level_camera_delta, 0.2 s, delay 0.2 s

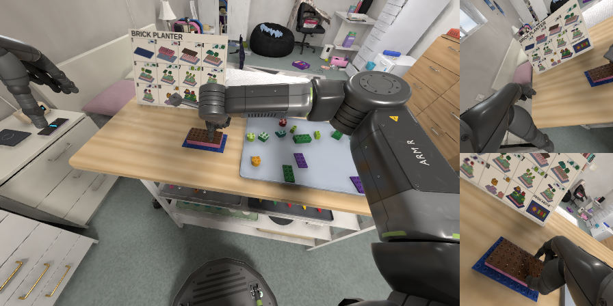R -47 395 422, -10 99 1, 17 0 99, 25, tips 15 19 124, 15 74 125, 6 44 71, -10 40 62, -21 40 56. L -335 184 270, 1 100 0, 20 0 -98, 96, tips 15 12 123, 21 -106 124, 4 -106 125, -13 -107 122, -28 -104 102. Base. Head -11 40. Camera 445, 3 77 64, 100 -4 0

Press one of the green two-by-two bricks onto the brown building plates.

R537474504499513498499t500500500i500501500m500499502r500500503l500500503 L500500499500500500500 B500500500 E501500
